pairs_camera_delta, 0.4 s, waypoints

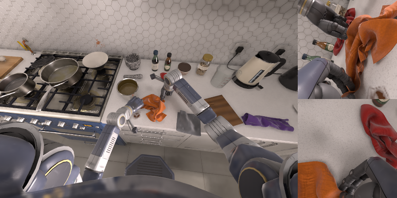R 88 -3 759, -22 79 57, 27 -52 81, 0, tips 16 41 123, 23 53 125, 6 52 124, -10 43 56, -22 42 51. L -73 41 738, -10 2 100, -77 63 -9, 3, tips 15 -40 123, 24 -57 125, 6 -58 124, -10 -40 65, -21 -39 59. Base. Head 6 57. Camera 1095, 0 -54 -84

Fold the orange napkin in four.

R: position x=+0 y=+0 z=+0 thumb thumb_x=+1 thumb_y=+17 thumb_z=-7 index index_x=-2 index_y=-10 index_z=-4 middle middle_x=-1 middle_y=-7 middle_z=-3 ring ring_x=+0 ring_y=+0 ring_z=+0 little little_x=+0 little_y=+0 little_z=+0 | L: position x=+1 y=-1 z=+0 grip=-3 thumb thumb_x=-1 thumb_y=+5 thumb_z=+2 index index_x=+0 index_y=-1 index_z=+0 middle middle_x=+0 middle_y=+3 middle_z=+1 ring ring_x=+0 ring_y=+0 ring_z=+1 little little_x=+0 little_y=+0 little_z=+1 | base forward=+0 left=+0 turn_left=+0.0
